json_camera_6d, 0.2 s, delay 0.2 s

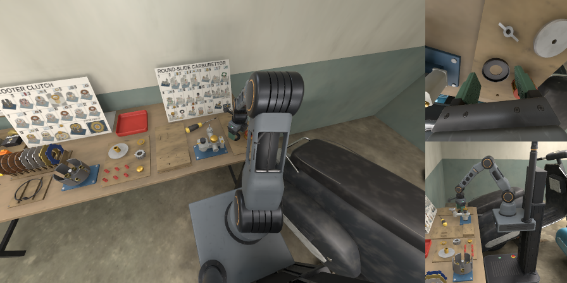R 129 -47 800, 0 59 81, 70 -58 42, 67. Base. Head -17 54. Camera 650, 0 -59 -80
{"arm": {"position": [0.129, -0.047, 0.800], "rotation": [-0.718, -0.562, 0.411, 0.696, -0.579, 0.424], "gripper": 0.067}, "base": [0.000, 0.000, 0.000], "head": [-0.295, 0.935]}

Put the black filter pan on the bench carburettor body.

{"arm": {"position": [0.129, -0.036, 0.815], "rotation": [-0.718, -0.562, 0.412, 0.696, -0.579, 0.424], "gripper": 0.067}, "base": [0.000, 0.000, 0.000], "head": [-0.294, 0.935]}
